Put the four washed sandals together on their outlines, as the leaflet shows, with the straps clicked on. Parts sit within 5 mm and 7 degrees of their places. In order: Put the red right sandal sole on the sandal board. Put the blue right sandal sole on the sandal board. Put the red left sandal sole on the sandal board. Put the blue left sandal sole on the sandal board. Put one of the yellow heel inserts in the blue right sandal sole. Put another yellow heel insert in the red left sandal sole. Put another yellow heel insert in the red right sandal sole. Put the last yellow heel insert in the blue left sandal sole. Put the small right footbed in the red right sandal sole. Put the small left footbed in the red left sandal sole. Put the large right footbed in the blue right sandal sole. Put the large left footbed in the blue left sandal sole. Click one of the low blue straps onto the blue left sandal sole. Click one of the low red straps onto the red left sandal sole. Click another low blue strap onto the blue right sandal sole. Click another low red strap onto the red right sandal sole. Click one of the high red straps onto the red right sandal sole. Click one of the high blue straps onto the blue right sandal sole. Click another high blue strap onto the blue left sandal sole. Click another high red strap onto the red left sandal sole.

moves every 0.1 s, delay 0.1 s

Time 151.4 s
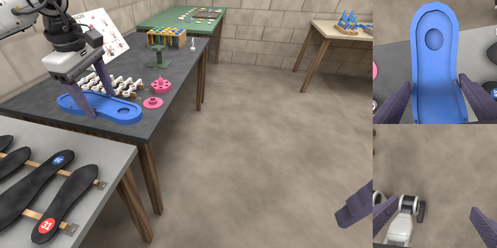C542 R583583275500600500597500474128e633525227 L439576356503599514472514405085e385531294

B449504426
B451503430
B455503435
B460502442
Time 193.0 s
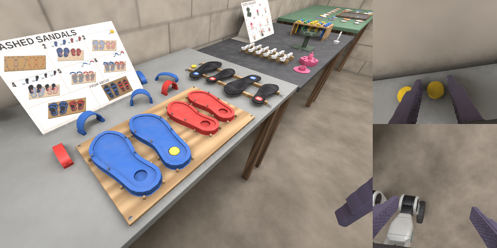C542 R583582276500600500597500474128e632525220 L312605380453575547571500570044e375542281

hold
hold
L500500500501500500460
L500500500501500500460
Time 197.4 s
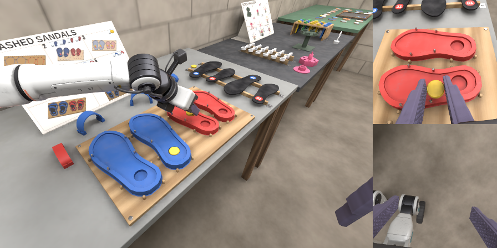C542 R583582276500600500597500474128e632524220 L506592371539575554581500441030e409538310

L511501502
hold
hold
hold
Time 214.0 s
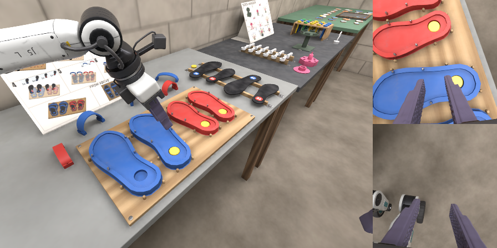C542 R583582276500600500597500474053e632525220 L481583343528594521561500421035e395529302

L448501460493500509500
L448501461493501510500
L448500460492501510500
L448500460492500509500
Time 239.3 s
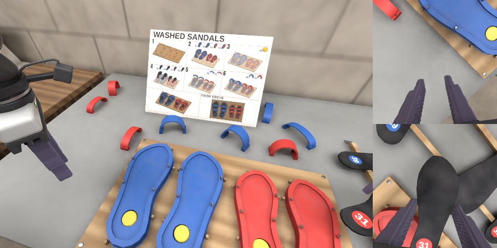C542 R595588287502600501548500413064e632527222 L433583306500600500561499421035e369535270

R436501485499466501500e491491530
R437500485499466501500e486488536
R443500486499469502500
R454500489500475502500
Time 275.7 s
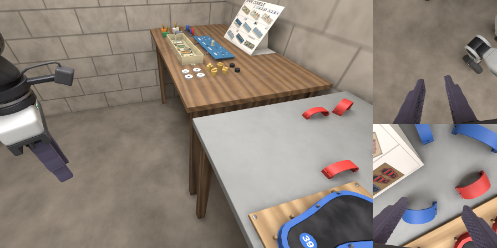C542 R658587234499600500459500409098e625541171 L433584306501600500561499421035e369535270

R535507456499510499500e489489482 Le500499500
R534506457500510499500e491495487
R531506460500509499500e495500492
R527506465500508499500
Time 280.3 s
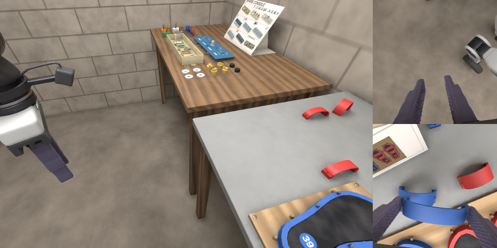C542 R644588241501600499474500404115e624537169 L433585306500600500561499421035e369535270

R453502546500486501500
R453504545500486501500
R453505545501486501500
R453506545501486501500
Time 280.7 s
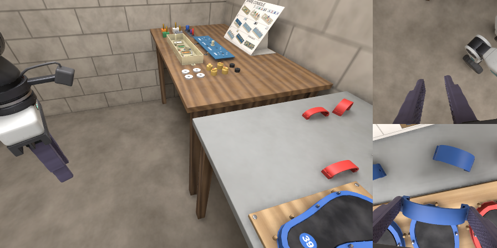C542 R624589260501600499495499400115e631537185 L433585306500600500561499421035e369535270

R454507544500486501500
R455507544500487501500
R457508542501487501500e499499555 Le501500500
R464507535501489500500
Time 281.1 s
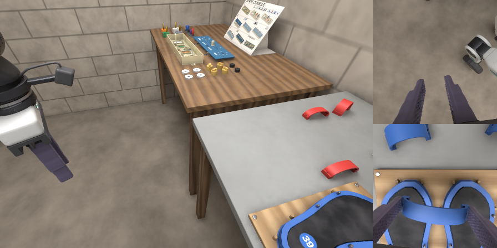C542 R604592279500600499515499401115e634538210 L433585306500600500561500421035e369535270

R473505526501492500500
R484503516501495501500
R492501508
hold
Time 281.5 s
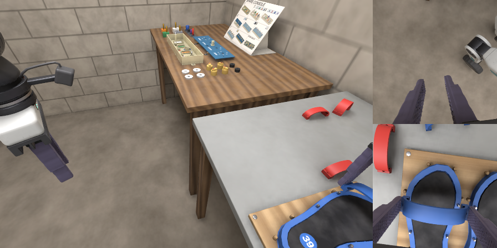C542 R593594289500600500526500403115e632538226 L433585306500600500561499421035e369535270

hold
hold
hold
R501507500500499500500
R501513501
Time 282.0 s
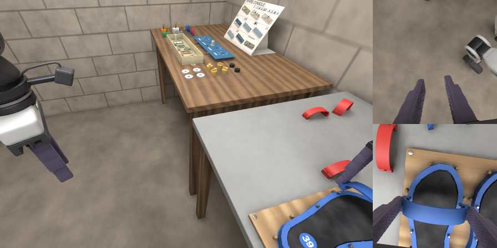C542 R593594290500600500526500403115e632538226 L433585306500600500561499421035e369535270

R501514501500499500500
R501513500
R500512499
R500512500
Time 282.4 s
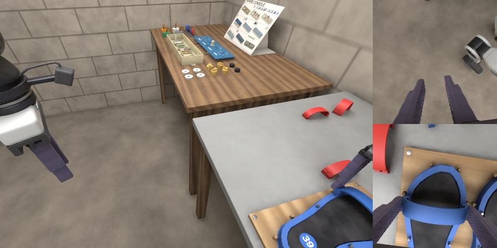C542 R593600290500600500527500404115e632540226 L433585306500600500561499421035e369535270

R500511500
R500513500
R500513500
hold
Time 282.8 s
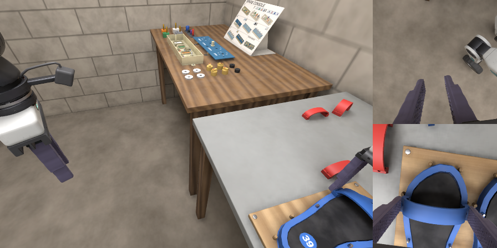C541 R594602290500600500527500404115e633541226 L433585306501600500561499421035e369535270

R500510500
R500507500
R500505500
R500503500
R500502500
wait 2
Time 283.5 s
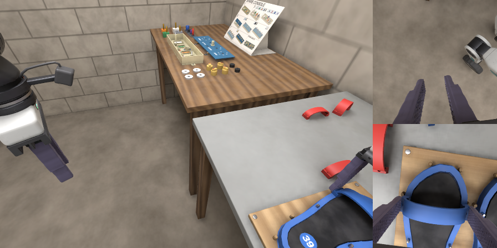C542 R593601290500600500527500404115e632540226 L433584306500600500561499421035e369535270

R500500500
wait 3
R500500500500500500510
R500500500500500500507
hold
hold
R500496500
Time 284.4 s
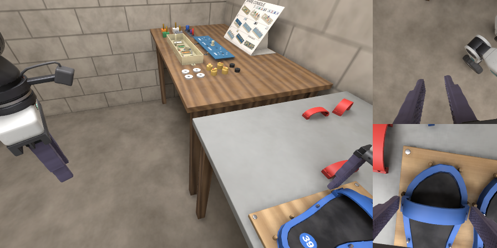C542 R593601290500600500527500404125e632540226 L433584306500600500561499421035e369535270

R500484500
R501473501
R501467501500502501500
R502468503499508503500
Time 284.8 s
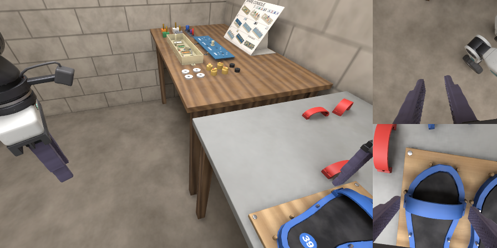C542 R593595290500600500527500404122e632539226 L433585306500600500561499421035e369535270

R505477507499518508500
R507487511499526512500
R509494514500532515500
R510497516502535516500
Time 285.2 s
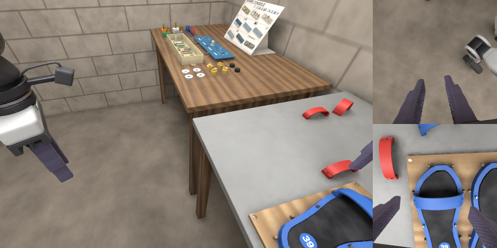C542 R595584293489599500503500400122e632536226 L433585306500600500561499421035e369535270

R511498518505536516500
R512499519507536515500
R513501520509536514500
R514505520511535513500
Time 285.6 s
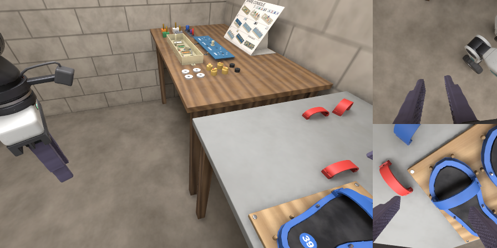C542 R600583300470594517451500413122e634539217 L433585306500600500561499421035e369535270

R516508521513535511500
R516512520513534509500
R515515517512530507500
R512515513511524505500
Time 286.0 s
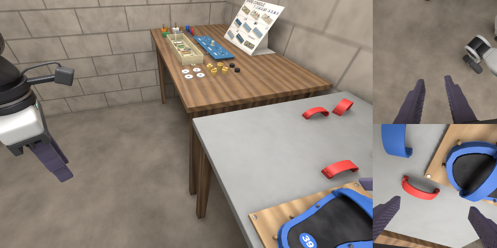C542 R607587309472583549413500450122e634540202 L433585306501600500561499421035e369535270

R508511508508515502500
R504507504504508501500
hold
R501501501501501500500
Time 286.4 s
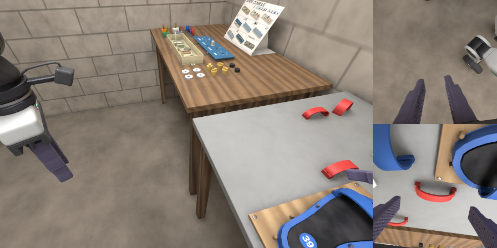C542 R611592313483575564403500474122e634539196 L433585306500600500561499421035e369535270

R500500500
hold
R499501504
R496503514
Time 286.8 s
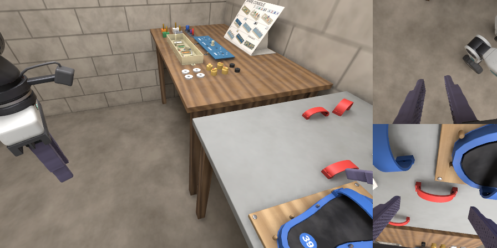C542 R611592314483574565403500475122e633539195 L433585306500600500561499421035e369535270

R494506521
R494510523
R495512519e502502521
R497513512e500501513
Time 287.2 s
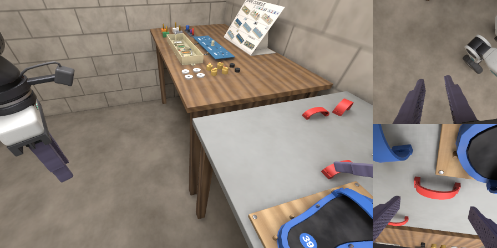C542 R609594321483574565403500475122e634542204 L433585306500600500561499421035e369535270

R499512506
R499515502
R500515501
R500514500
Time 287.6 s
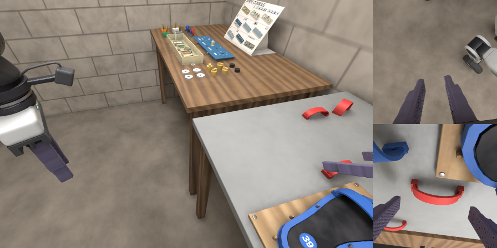C542 R608601325483574565403500475122e634543208 L433585306500600500561499421035e369535270

R500513500
R500512500
R500509500
hold
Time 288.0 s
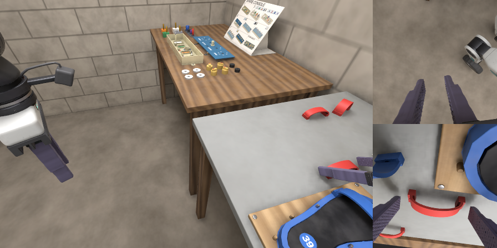C542 R608606325483574565403500475122e634544208 L433585306500600500561499421035e369535270

R500501500
hold
hold
R500500500500500500460
R500500500500500500460
R500500500500500500460
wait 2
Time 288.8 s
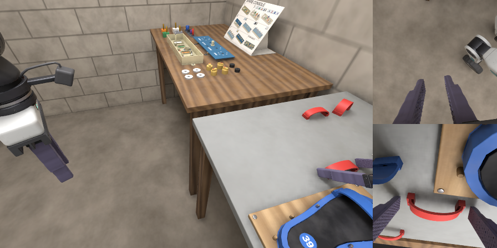C542 R608608325483574565403500475122e634545209 L433585306500600500561499421035e369535270

R500500500500500500460
R500500500500500500490
R500500500500500500490
R500495500500500500490
R500484499
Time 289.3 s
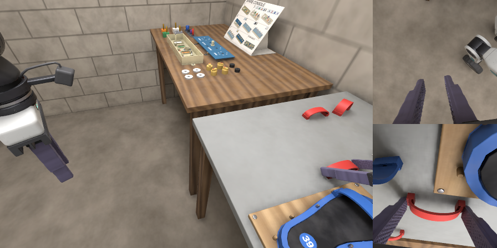C542 R608608325483574565403500475097e634545209 L433585306500600500561499421035e369535270

R501473494500497500500
R503466484500492500500
R508466471499486500500
R512473455499479500500
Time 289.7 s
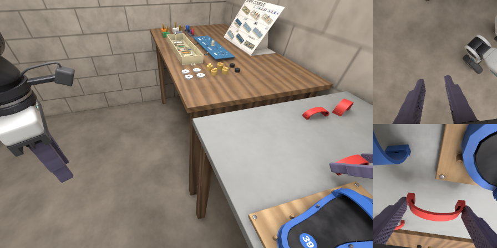C542 R608597322480574564405500470097e634542204 L433585306500600500561499421035e369535270

R514481443500474500500
R513487437500471501500
R511490434500470501500
R507494433500469501500
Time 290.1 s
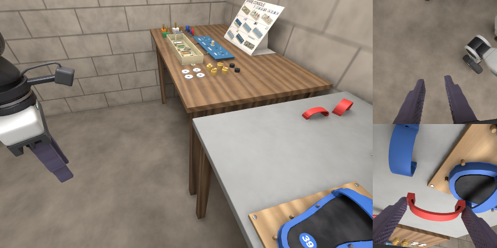C542 R614588299459575553421501439097e632537189 L433585306501600500561499421035e369535270

R502498431499469500500e495499482
R498502429499469500500e494501483
R494504429499469500500
R490506429498469500500
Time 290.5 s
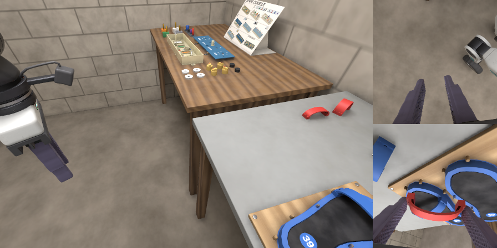C542 R615586269440574530456501410097e629536179 L433584306500600500561499421035e369535270

R488509430498469500500
R487510431499470500500
R486510436499472500500
R488508448498477500500e491498485
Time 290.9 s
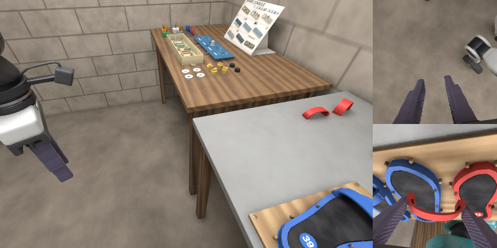C542 R611589239433575501500501400097e625533170 L433584306500600500561499421035e369535270

R491506462498483500500
R495504478499490500500
R498503489499496500500
hold
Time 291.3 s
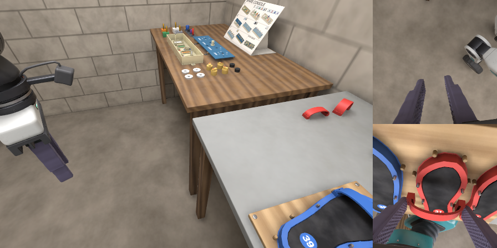C542 R607592222436575483525500403097e621532165 L433584306500600500561499421035e369535270

R500500499500499500500
hold
R500500500500500500500
R501503501
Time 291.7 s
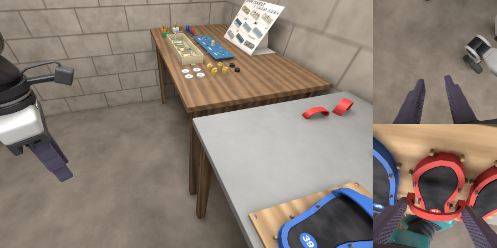C542 R606592221436575482527500404097e621532165 L433584306500600500561499421035e369535270

R502508501500500500500
R502512501
R502513500
R501513500
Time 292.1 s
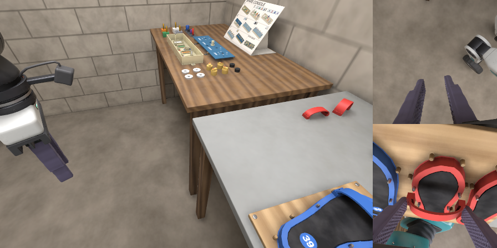C542 R607595222436574482527500404097e622532165 L433584306500600500561499421035e369535270

R500512500
R500512500
R500511500
R500513500
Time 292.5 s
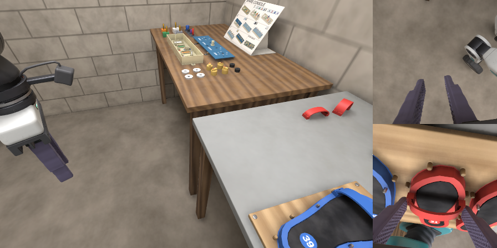C542 R607599222435574482527500404097e623532167 L433584306501600500561499421035e369535270

R500513500
R500512500
R500509500
R500506500
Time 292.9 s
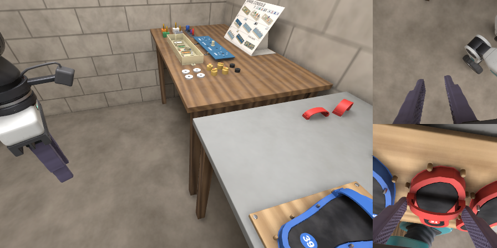C542 R608599222435574482527500404097e623532167 L433585306501600500561499421035e370535270

R500504500
R500502500
hold
hold
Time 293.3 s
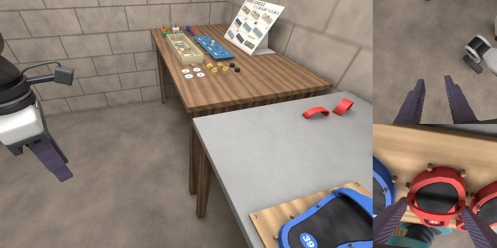C542 R607599222435574482527500404097e622532167 L433584306500600500561499421035e369535270

R500500500500500500500
hold
hold
hold
R500500500500500500510
R500500500500500500506
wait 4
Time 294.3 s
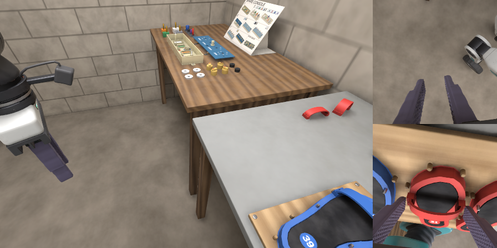C542 R607599222435574482527500404103e622532167 L433584306500600500561499421035e369535270

R500498500
R500490500500500499500
R501481500
R502476500
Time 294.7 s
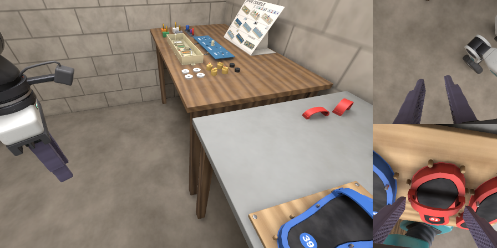C542 R607596222436574482527500404103e622532166 L433584306500600500561499421035e369535270

R506477501500503500500
R518484503500511499500e496491496
R532491505501519498500e496491496
R544496508500526498500
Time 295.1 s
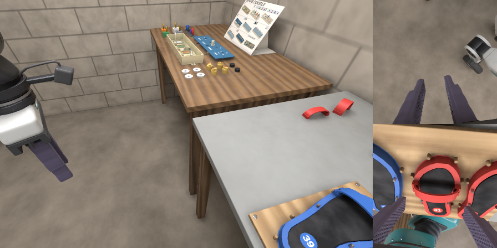C542 R613587223435575489516500401103e621529165 L433584306500600500561499421035e369534270

R551499509500530497500
R548500507500528497500
R539500505499523497500
R527500504499515498500
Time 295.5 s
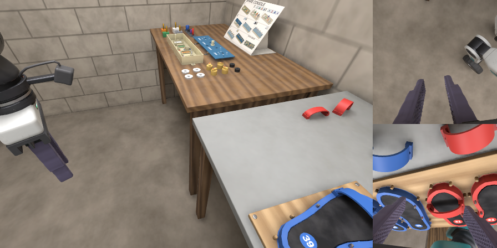C542 R633587226439578516475500403103e620528164 L433584306500600500561499421035e369535270

R517500503500509498500
hold
R502500500
hold
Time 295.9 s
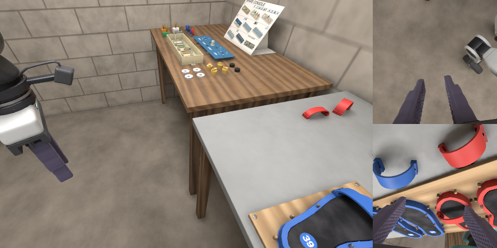C542 R640586227443579523464500407103e620528164 L433584306500600500561499421035e369535270

hold
B500500501
B497500508
B493500521
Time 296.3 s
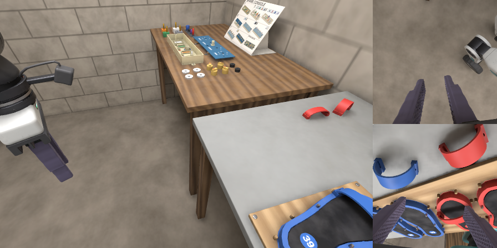C542 R640586227443579523464500407103e620528164 L433584306500600500561499421035e369535270

R499500500 B488500536
L499500499 B484499549
R500500501 B481499559
B478499566
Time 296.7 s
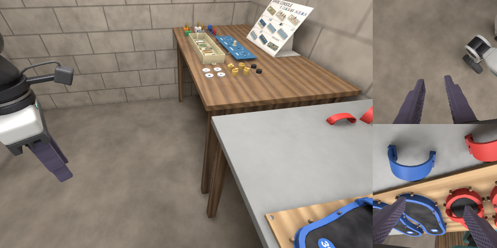C542 R640586227443579522464500407103e619528162 L433584306500600499561499421035e371535274

L499500500 B477499570
R499500500 B476498572
B477498572
B478498568
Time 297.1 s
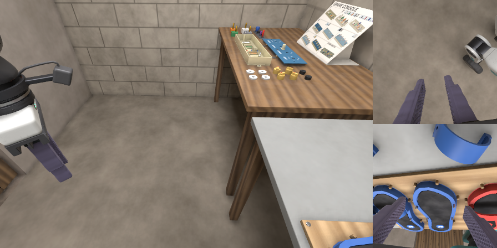C542 R640587227443579522464500407103e619528162 L432584306501600500561499421035e371535274

B480499560
B483499551
L501500500 B487500540
R501500500 B492500526
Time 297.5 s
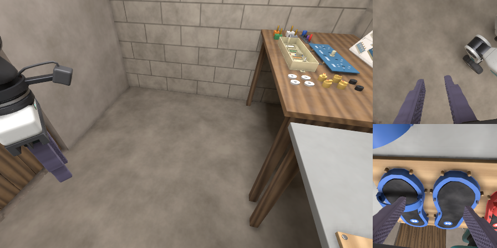C542 R640587227443579522464500407103e620528163 L432584306501600500561499421035e370535272

R501500499 B496500511
L501500501 B493500496
R500501499 B481500479
B466501464
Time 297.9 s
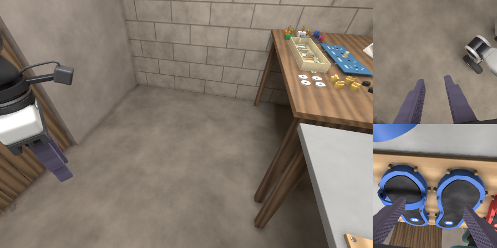C542 R640587227443579522464500407103e621528165 L433584306501600499561499421035e369535269

R500499496500501500500 L500499498 B453502452
R500499497 B446503446
B445503445
L500500500 B450502450
